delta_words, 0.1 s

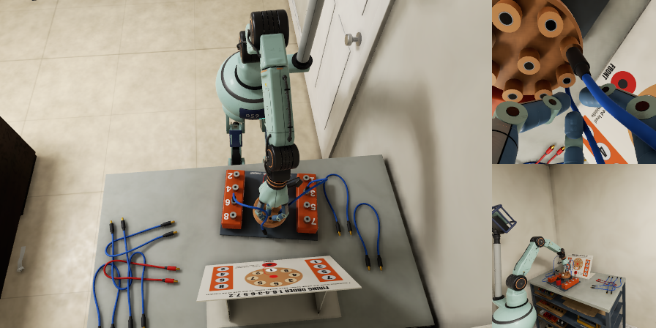R 69 1074 413, -11 94 -31, 1 -31 -95, 13, tips 0 -12 147, 18 4 145, -12 7 146. Base. Camera 1213, 0 87 49, 100 0 0

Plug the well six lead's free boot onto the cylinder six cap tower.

R right 1 down 5 tipaway 0 close 1t500500500i498501501m500500500 B500500500
